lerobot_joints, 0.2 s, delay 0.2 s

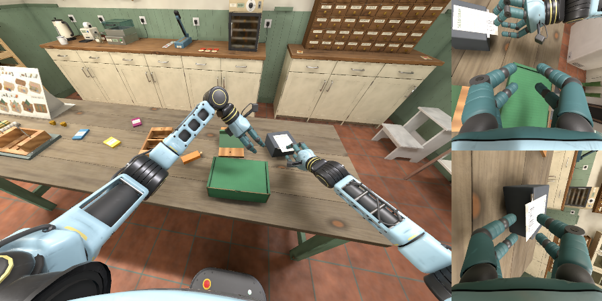R joints 29 49 -45 97 26 -28 33, 633 -222 84, 83 28 -47, 45 15 88, 30, tips 19 -24 131, 19 23 131, -19 23 131, -19 -24 131. L joints 58 7 -37 69 76 -90 62, 545 -44 196, -9 -69 -72, -92 -21 32, 29, tips 19 23 131, 19 -23 131, -19 -23 131, -19 23 131. Torso joints 696. Base. Camera 133 10 595, 67 10 -74, 14 -99 0
{"right_j1.pos": 28.9, "right_j2.pos": 49.4, "right_j3.pos": -45.3, "right_j4.pos": 97.0, "right_j5.pos": 25.8, "right_j6.pos": -28.4, "right_j7.pos": 32.9, "right_grip.pos": 27, "right_thumb_x.pos": 18.8, "right_thumb_y.pos": -23.5, "right_thumb_z.pos": 131.4, "right_index_x.pos": 18.6, "right_index_y.pos": 23.1, "right_index_z.pos": 130.6, "right_middle_x.pos": -18.6, "right_middle_y.pos": 23.2, "right_middle_z.pos": 131.2, "right_ring_x.pos": -18.6, "right_ring_y.pos": -23.5, "right_ring_z.pos": 130.8, "left_j1.pos": 57.6, "left_j2.pos": 7.3, "left_j3.pos": -37.2, "left_j4.pos": 68.7, "left_j5.pos": 76.4, "left_j6.pos": -90.2, "left_j7.pos": 61.7, "left_grip.pos": 26, "left_thumb_x.pos": 18.9, "left_thumb_y.pos": 22.6, "left_thumb_z.pos": 131.1, "left_index_x.pos": 18.6, "left_index_y.pos": -22.9, "left_index_z.pos": 131.1, "left_middle_x.pos": -18.6, "left_middle_y.pos": -23.1, "left_middle_z.pos": 131.1, "left_ring_x.pos": -18.6, "left_ring_y.pos": 22.6, "left_ring_z.pos": 131.1, "t1.pos": 696.1, "forward.pos": 0.0, "left.pos": 0.0, "turn_left.pos": 0.0}

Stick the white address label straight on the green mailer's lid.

{"right_j1.pos": 32.2, "right_j2.pos": 46.3, "right_j3.pos": -47.0, "right_j4.pos": 92.4, "right_j5.pos": 27.2, "right_j6.pos": -28.1, "right_j7.pos": 30.6, "right_grip.pos": 27, "right_thumb_x.pos": 18.8, "right_thumb_y.pos": -23.5, "right_thumb_z.pos": 131.5, "right_index_x.pos": 18.6, "right_index_y.pos": 23.2, "right_index_z.pos": 130.5, "right_middle_x.pos": -18.6, "right_middle_y.pos": 23.1, "right_middle_z.pos": 131.9, "right_ring_x.pos": -18.6, "right_ring_y.pos": -23.7, "right_ring_z.pos": 130.7, "left_j1.pos": 57.6, "left_j2.pos": 7.3, "left_j3.pos": -37.2, "left_j4.pos": 68.7, "left_j5.pos": 76.4, "left_j6.pos": -90.2, "left_j7.pos": 61.7, "left_grip.pos": 27, "left_thumb_x.pos": 18.9, "left_thumb_y.pos": 22.8, "left_thumb_z.pos": 131.1, "left_index_x.pos": 18.6, "left_index_y.pos": -22.6, "left_index_z.pos": 131.2, "left_middle_x.pos": -18.6, "left_middle_y.pos": -22.7, "left_middle_z.pos": 131.2, "left_ring_x.pos": -18.6, "left_ring_y.pos": 22.7, "left_ring_z.pos": 131.3, "t1.pos": 696.1, "forward.pos": -0.1, "left.pos": -0.1, "turn_left.pos": 0.0}
